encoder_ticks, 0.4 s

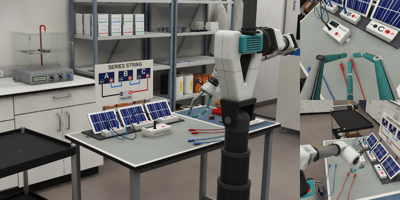R joints 70 80 -97 114 92 -35 114, 521 -332 96, 33 46 -82, 13 -89 -44, 22, tips 0 -18 200, 15 9 199, -15 9 199. Torso joints 467. Base. Camera -960 1460 687, 69 -69 -22, -70 -71 1
2850,2960,942,3346,3089,1649,3340,22,0,-18,200,15,9,199,-15,9,199,467,0,0,2048

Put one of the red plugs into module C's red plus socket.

2797,3027,961,3267,3424,1682,3277,22,0,-17,200,16,9,200,-15,9,199,467,0,0,2048
